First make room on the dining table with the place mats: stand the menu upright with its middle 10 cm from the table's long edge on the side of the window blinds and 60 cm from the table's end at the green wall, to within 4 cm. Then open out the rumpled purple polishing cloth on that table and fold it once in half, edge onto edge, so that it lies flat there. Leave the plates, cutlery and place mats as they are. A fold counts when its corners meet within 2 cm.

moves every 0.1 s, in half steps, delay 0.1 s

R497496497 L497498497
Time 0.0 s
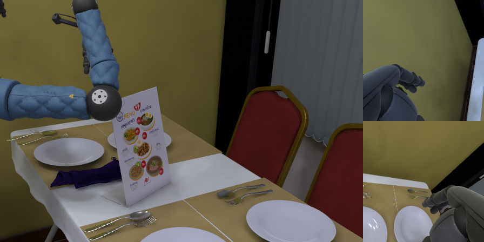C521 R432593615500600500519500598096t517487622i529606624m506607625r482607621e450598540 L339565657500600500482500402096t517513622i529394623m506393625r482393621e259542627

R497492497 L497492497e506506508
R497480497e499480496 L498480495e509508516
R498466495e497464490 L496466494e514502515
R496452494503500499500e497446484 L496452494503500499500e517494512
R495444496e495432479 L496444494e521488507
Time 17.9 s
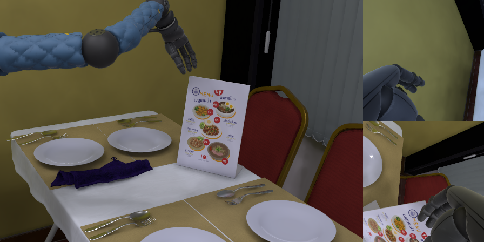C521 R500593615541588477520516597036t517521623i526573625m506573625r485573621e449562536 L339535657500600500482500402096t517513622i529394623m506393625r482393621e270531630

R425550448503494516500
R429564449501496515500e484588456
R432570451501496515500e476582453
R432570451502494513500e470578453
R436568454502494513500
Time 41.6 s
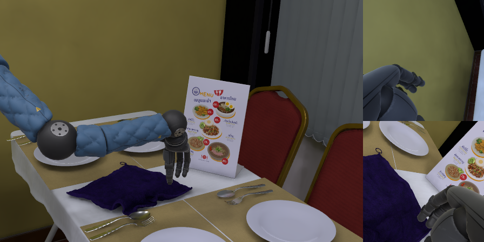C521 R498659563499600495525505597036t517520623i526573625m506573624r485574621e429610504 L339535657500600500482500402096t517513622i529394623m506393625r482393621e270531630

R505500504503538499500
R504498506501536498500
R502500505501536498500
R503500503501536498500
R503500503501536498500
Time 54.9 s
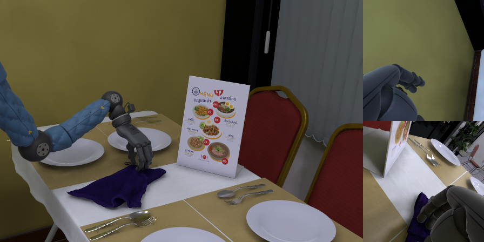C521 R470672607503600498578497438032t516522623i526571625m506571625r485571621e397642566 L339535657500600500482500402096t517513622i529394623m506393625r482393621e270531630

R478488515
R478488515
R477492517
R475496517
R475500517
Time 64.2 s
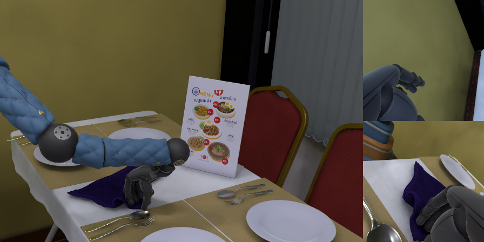C521 R474674548496600503421495562025t517524624i525566624m506566624r486565621e429613508 L339535657500600500482500402096t517513622i529394623m506393625r482393621e270531630

Rt500502501i500498501m500496501r500499500
Rt499499502i500499501
Rt499499502
Rt500501500m500499500r500496500
R499500497t501508498i500495499m500496499r501494500
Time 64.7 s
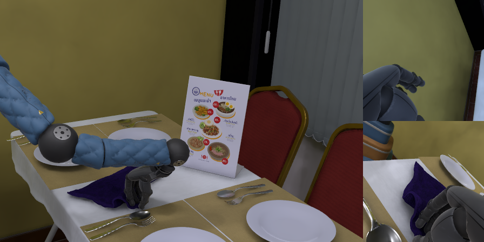C521 R474674548496600504421495562012t517532623i525560625m506561625r486561621e429614508 L339535657500600500482500402096t517513622i529394623m506393625r482393621e270531630

Rt501510497i499493498m500495498r501494500
Rt501509497
Rt500508497i500495498m500497499
R498498499r500499500
R498500499
Rt501507498
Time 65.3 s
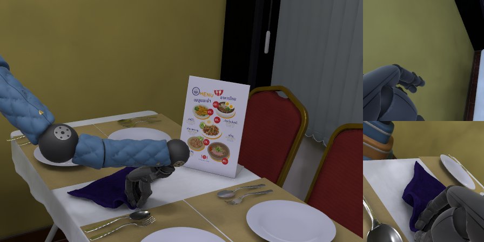C521 R474674548496600504421495562000t517540621i524556623m506556623r487554621e429614509 L339535657500600500482500402096t517513622i529394623m506393625r482393621e270531630

Ri500495499m500498500r500499500
hold
Rt501508497i500494498
Rm500497499r500499500
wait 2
R496494499
R494488500499498497500
R493476502499496497500
R491464501497496497500e502482484
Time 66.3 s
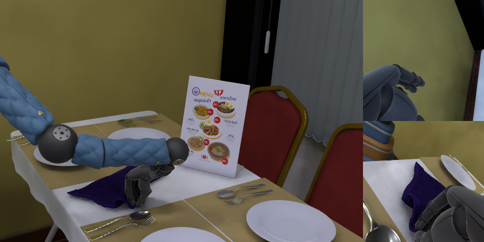C521 R474673548497600503421496561000t517540622i524556624m506555623r487552621e429614508 L339535657500600500482500402096t517513622i529394623m506393625r482393621e270531630

R486458504496494494500e503474473
R478456507496490494500e499478474
R468456512498486495500e496482475
R459456515498482493500e497474471
R449456518496478492500e495476473
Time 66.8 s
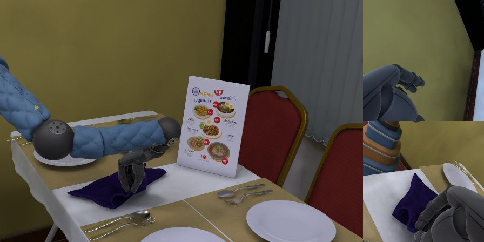C521 R468662550502600499415502553000t518540622i524556624m506555623r487552621e428609501 L339535657500600500482500402096t517513622i529394623m506393625r482393621e270531630

R442458520494476492500e494486481
R440468519497476490500e493494485
R440478519497476490500
R438490519496476488500
R435502517496476488500
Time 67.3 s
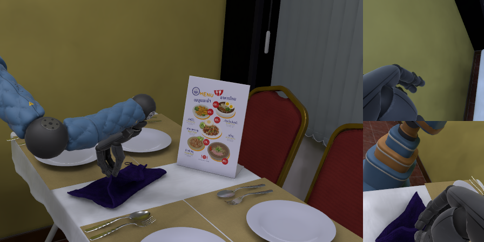C521 R453654556512599497406513532000t518540622i524556624m506555623r487552621e426605495 L339535657500600500482500402096t517513622i529394623m506393625r482393621e270531630

R439512517496478488500
R447514513498480489500
R461510509499486491500
R475504506500492494500
R487500502501496498500
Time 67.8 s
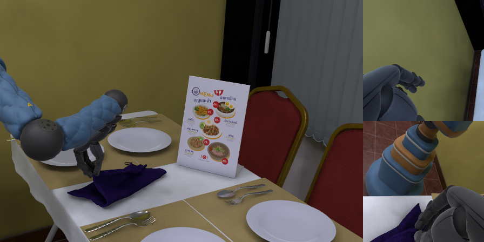C521 R440658560523597497404524515000t518540622i524556624m506554623r487552621e424605493 L339535657500600500482500402096t517513622i529394623m506393625r482393621e270531630

hold
hold
hold
hold
hold
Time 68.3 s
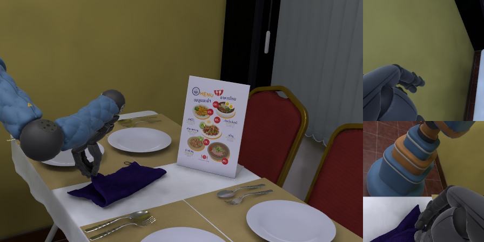C521 R439658560524597497404524514000t518540622i524556624m506554623r487552621e424606493 L339535657500600500482500402096t517513622i529394623m506393625r482393621e270531630

R501498498
hold
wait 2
R494500500499498497500
R487506500499496496500
R477514498499494496500
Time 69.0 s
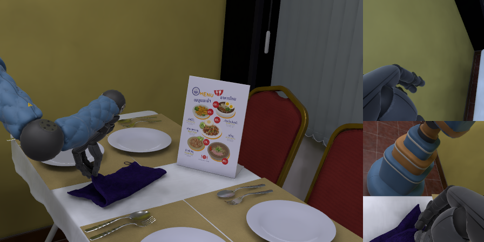C521 R439658560524597497404524513000t518540622i524556624m506554623r487552621e424605493 L339535657500600500482500402096t517513622i529394623m506393625r482393621e270531630

R471520498498492493500
R463526497499490491500
R458530498499490491500
R460530499500492494500
R466526501500492494500
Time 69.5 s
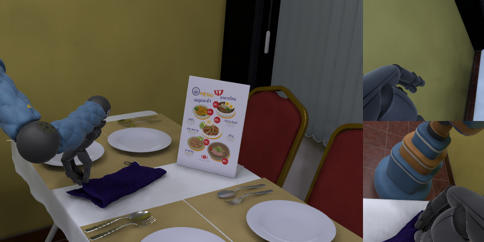C521 R432665560531595498405531505000t518540622i524555624m506554623r487552621e422606491 L339535657500600500482500402096t517513622i529394623m506393625r482393621e270531630

R470520500501494496500
R477516500501496498500
R483510500501496498500
R489504500
hold
